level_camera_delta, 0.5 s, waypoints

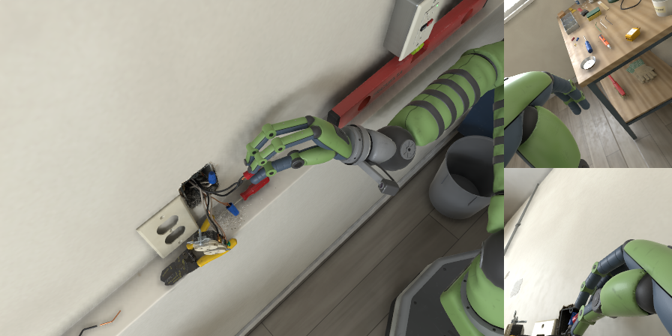R -28 576 285, -92 11 -38, -21 -95 23, 16, tips 15 25 146, 23 56 143, 6 56 143. L 221 562 -234, 0 100 0, 75 0 66, 118, tips 15 27 141, 23 -110 144, 6 -110 144. Camera 688, -6 89 45, 100 6 0

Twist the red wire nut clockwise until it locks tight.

R500497499464518478484t500510500i499495499m500495499 L500500500
